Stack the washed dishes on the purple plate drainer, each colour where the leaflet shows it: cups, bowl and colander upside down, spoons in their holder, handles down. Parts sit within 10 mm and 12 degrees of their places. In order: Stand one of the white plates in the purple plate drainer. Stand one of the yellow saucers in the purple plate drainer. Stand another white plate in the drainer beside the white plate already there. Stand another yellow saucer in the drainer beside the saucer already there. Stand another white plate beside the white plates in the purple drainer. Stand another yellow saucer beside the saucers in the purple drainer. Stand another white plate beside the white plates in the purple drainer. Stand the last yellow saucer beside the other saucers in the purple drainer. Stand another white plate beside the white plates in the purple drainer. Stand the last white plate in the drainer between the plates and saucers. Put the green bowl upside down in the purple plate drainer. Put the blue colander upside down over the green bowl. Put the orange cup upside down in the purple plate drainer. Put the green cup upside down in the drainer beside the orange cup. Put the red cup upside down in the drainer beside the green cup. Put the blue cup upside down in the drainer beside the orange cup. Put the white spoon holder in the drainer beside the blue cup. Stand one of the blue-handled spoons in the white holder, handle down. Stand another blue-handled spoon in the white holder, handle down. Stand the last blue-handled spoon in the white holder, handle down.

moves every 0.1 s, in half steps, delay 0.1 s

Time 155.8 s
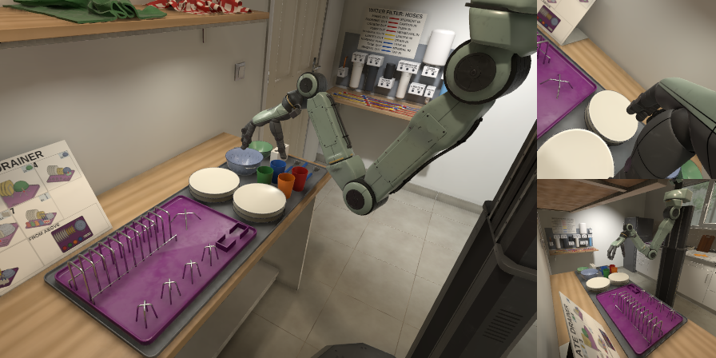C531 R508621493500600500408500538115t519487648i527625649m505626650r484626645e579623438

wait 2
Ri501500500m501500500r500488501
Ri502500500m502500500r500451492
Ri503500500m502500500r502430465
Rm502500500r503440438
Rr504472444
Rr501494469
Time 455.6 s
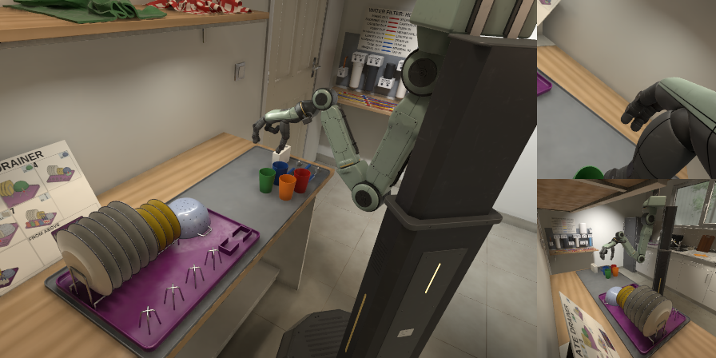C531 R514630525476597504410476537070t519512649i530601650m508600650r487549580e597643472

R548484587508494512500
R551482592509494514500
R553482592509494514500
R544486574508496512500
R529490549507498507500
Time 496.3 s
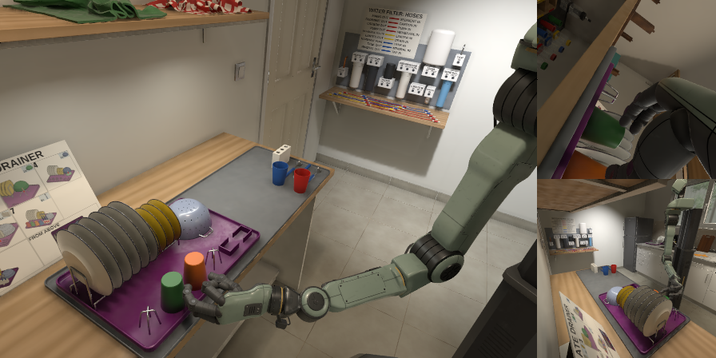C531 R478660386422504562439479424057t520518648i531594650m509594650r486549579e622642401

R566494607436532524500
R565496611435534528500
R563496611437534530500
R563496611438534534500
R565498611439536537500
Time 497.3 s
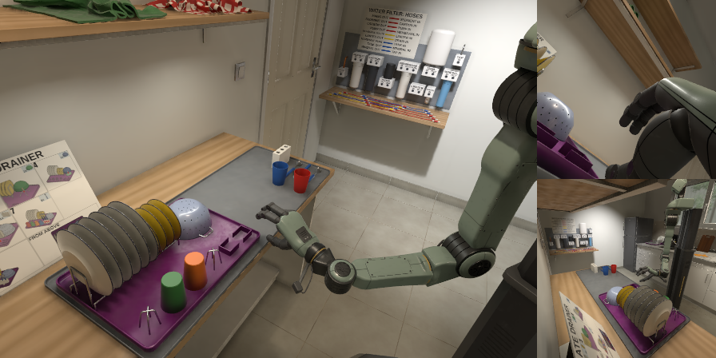C531 R516661445445548568468412535057t520518648i531594650m509594650r486549579e645644407

R563504603460542555500
R562504598464544556500
R560506598468546557500
R560508596472546560500
R559506594476548560500
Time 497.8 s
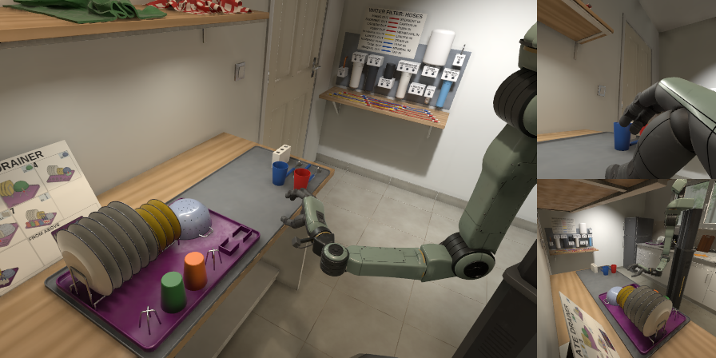C531 R534662473446546571531433567057t520518648i531594650m509594650r486549579e643644406

R557504593477550561500
R557506591482550560500
R554506584487548556500
R546502575490544549500
R534500556495534536500
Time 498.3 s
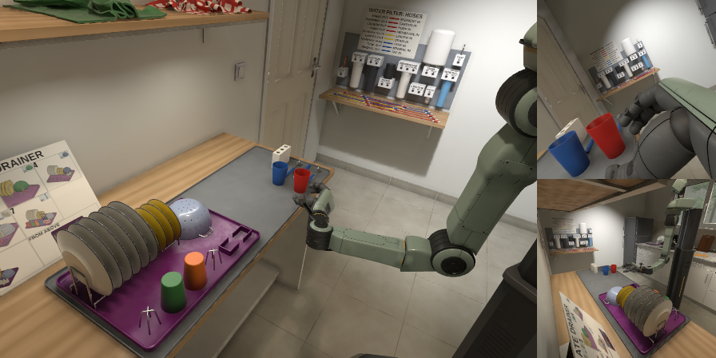C531 R550664498457533584584481551057t520518649i531594650m509594650r486549579e632644408

R523500537497524524500
R513500519500514512500
hold
hold
R500498500
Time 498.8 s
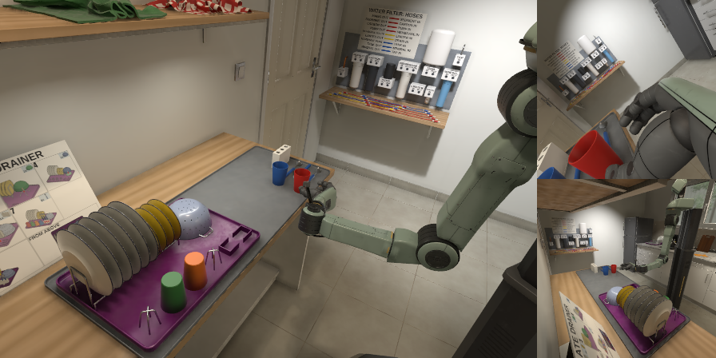C531 R556664507467528590594500534057t520518649i531594650m509594650r486549579e625643411

Rt500499500i500501500m500502500
R498502508t500495500i500505500m500505500
R494508517t500494500i500506500m500506500
R490512529
R486516538
R486516540
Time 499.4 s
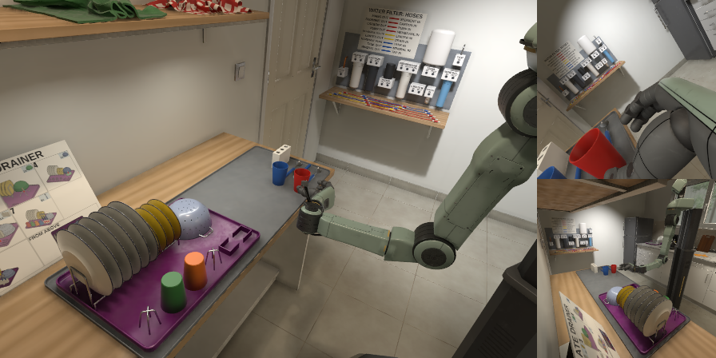C531 R555665511467527590594500534068t519513649i531600650m509600650r486549579e623643413

R486512538
R489508533
R488502528
R491500525
R491500523
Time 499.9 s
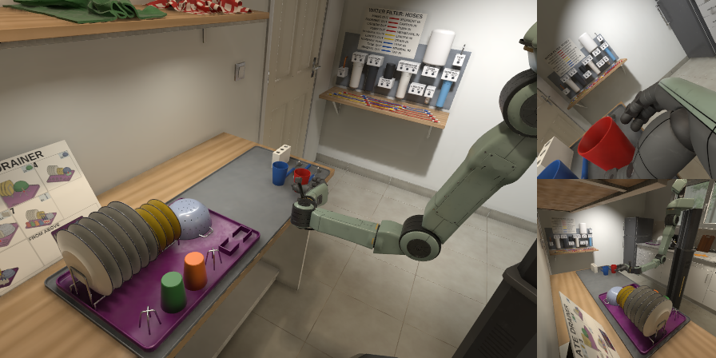C531 R551668521467527590594500534069t519512648i531600650m509600650r486549579e616641418

R495502515
R496500509
R499500506
hold
hold
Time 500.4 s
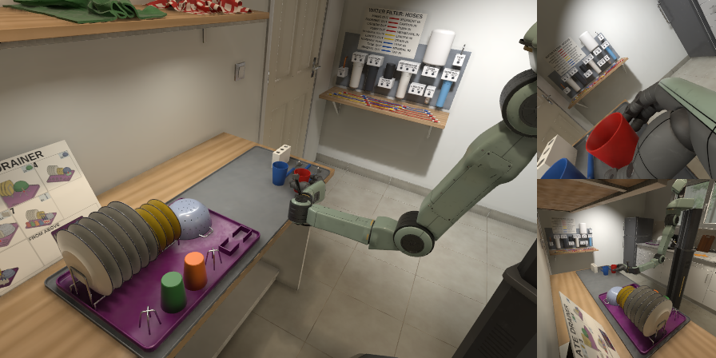C531 R550669525467527590594500534069t519512648i531600650m509600650r486549579e613640420

hold
Rt500505500i500496500m500496500
Rt500507500i500495500m500495500
Ri500495500m500495500
Rt500504500i500495500m500494500
Rt500504500i500495500m500494500
Ri500495500m500494500
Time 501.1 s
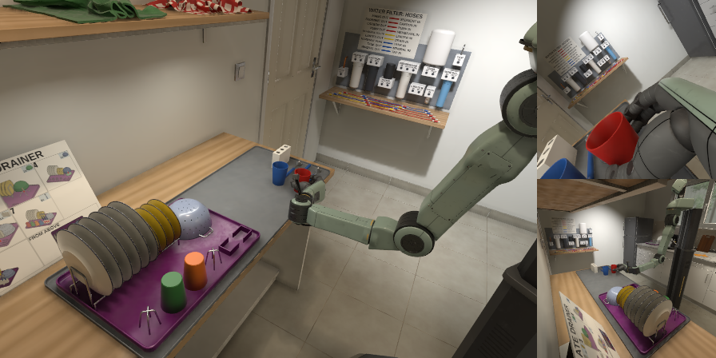C531 R550669525467528590594500534057t520518649i531594650m509594650r486549579e613640420

Rt500498500i499500500m500494500
Rt500501500i500499500m500499500
Rt501507500i500497500m500498499r500500499
Rt501513498i500495499m499497498r500500496
Rt501514498i499494499m499495498
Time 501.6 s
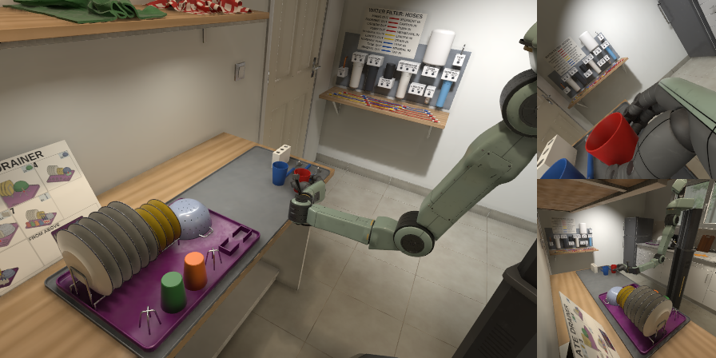C531 R550669525467528590594500534053t519519649i531592650m509590650r486549579e613640420

Rm500494498r500500496
R500494498t501513498i499492499m500493498r500500497
R501484496r500500497
R498474491500498498500i500492499m500493499r500501497
R490462480502494492500
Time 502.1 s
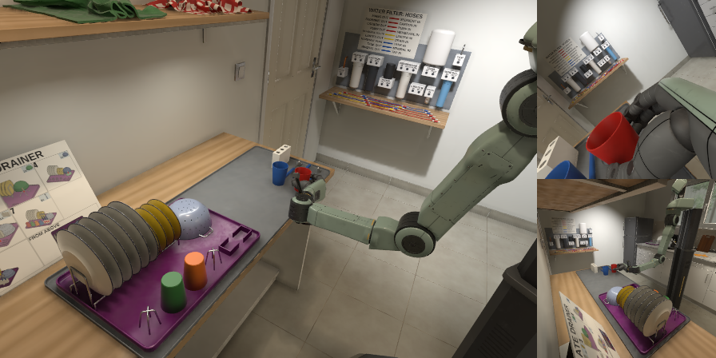C531 R550666525467528590594500534051t519520648i530592650m508589650r486549573e614640420

R475458460504486482500r500501497
R457464438508476473500
R445472421511468464500r500501497
R434478411513464456500
R428478404517462455500
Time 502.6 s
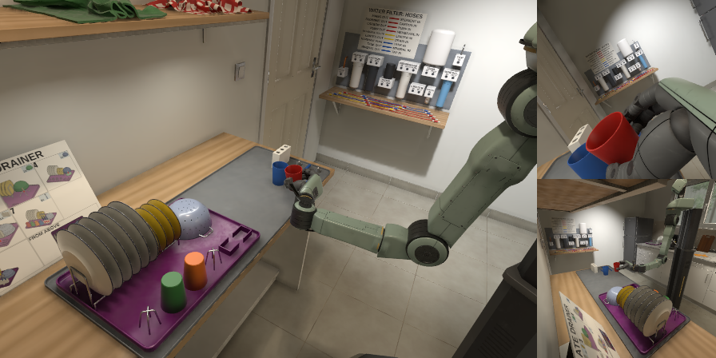C531 R539657508457533584582475552051t519520648i531592650m509589650r486551569e619642414

R428480404519462455500
R426480403521464455500
R426480401523466456500
R427480399525466458500
R428480402527466458500
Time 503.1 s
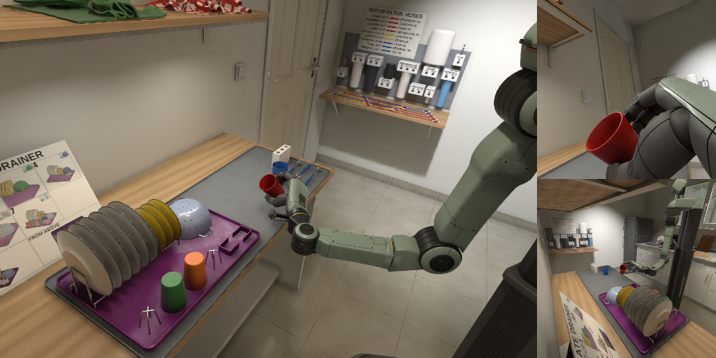C531 R518651481447539575541435564051t520520648i531591650m509589650r486551568e624643409

R426480401529466459500
R427478399530468461500
R429478398532470462500
R427480397534472462500
R427482397536474464500
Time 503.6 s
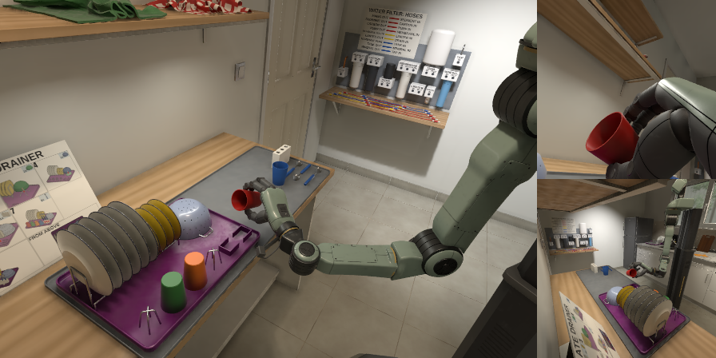C531 R498645453442541571494411546051t520520648i531591650m509589650r486551568e622643406

R429482396537474467500
R431480396539474469500
R431482396541474470500
R432484394543476470500
R432486392545476470500
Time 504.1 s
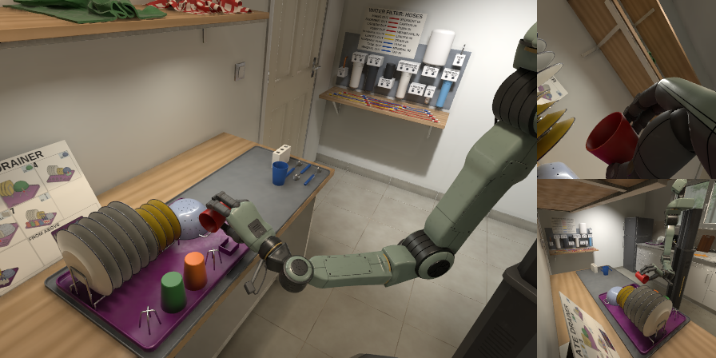C531 R478640424439532572459409506051t520520648i531591650m509589650r486551568e614641402

R432488392545476470500
R434490393546478473500
R436494393550478473500
R436500391553478472500
R440512392557478471500
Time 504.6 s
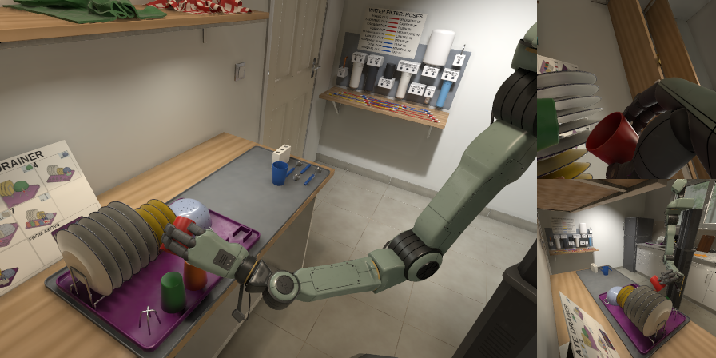C531 R459637394432517571440432458051t520520648i531591650m509589650r486551568e602637396

R447526397559480469500
R459544412559482469500
R469560430559486469500
R483560454550490473500
R493548474534492482500
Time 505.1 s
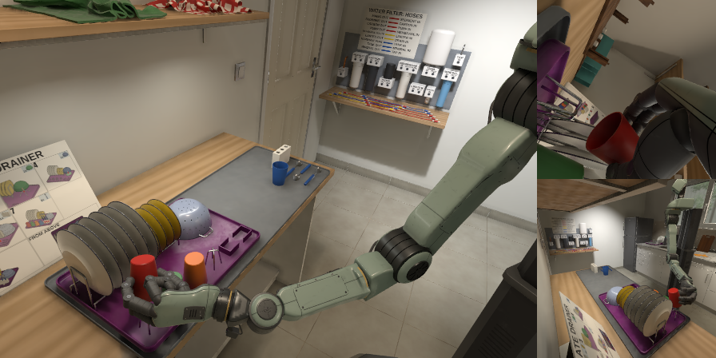C531 R448647370424498565436486425051t520520648i531591650m509589650r486551568e590630388

R498532489518496489500
R498512498507498493500
hold
hold
hold
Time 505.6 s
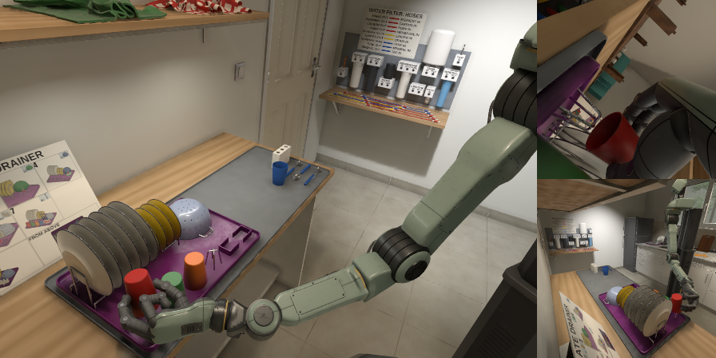C531 R447652368422495563437500422051t520520648i531591650m509589650r486551568e588629386

R500506500
R498516502
R497528504
R497538504
R498544502
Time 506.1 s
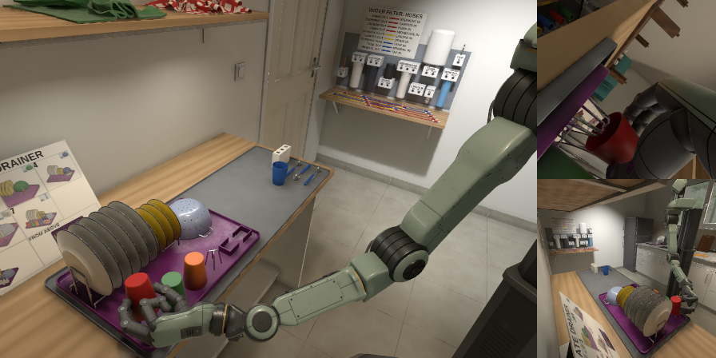C531 R446657368422495563437500422051t520520648i531591650m509589650r486551568e586628386

R498542500
R500534500
R502524500
R502514500
R500506498
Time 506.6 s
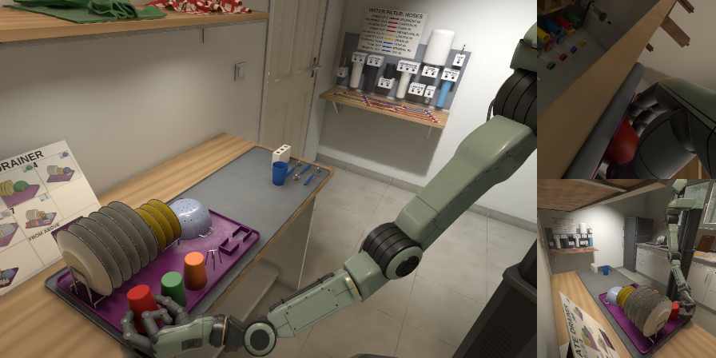C531 R446666368422495563437500422051t519520648i531591650m509589650r486551568e581623384

R498502500
hold
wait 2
Rt501510499i499495499m500495498r500501499
Rt500503500i500498500m500498500r500501500
Rt500499500i500501500m500501500r500499500
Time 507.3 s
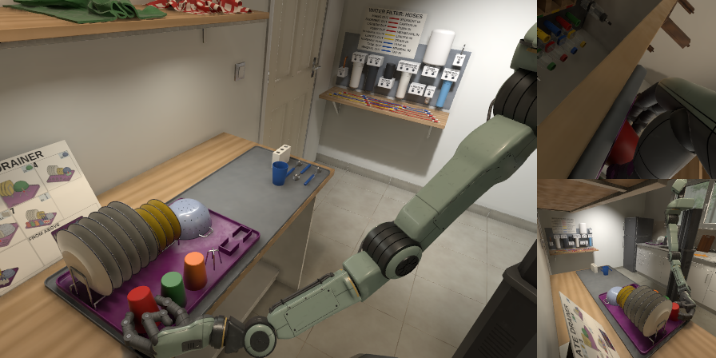C531 R446666368422495563437500422052t519519648i531591650m509588650r486551568e580623383

Rr500499501
Ri500501500m500501500
Rt500499500i500501500m500501500
R502500500i500502500m500502500
R507500495
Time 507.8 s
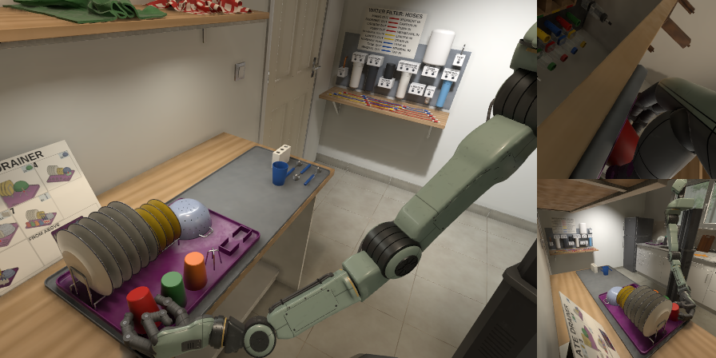C531 R446667368422495563437500422055t519517648i531592650m509590650r486551568e580623383

R512498490t500499500i500501500
R522494482500500502500t501500500m500502500r500499503
R534490474t500501500m500503500r500499506
R546486475498502502500r500498508
R557478481493504505500t500501500r500499507
